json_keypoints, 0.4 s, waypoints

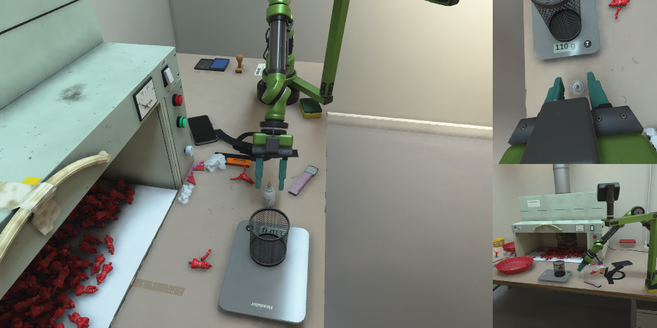R 373 440 74, 40 47 -78, 76 -65 0, 45. Camera 714 863 615, -41 -63 -66, -83 55 -1
{"arm": {"points": [324.3, 383.2, 167.6, 348.2, 460.8, 73.5, 397.4, 419.0, 73.7]}}

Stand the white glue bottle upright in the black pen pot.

{"arm": {"points": [328.7, 388.2, 179.3, 351.6, 460.9, 81.8, 397.2, 422.0, 82.0]}}
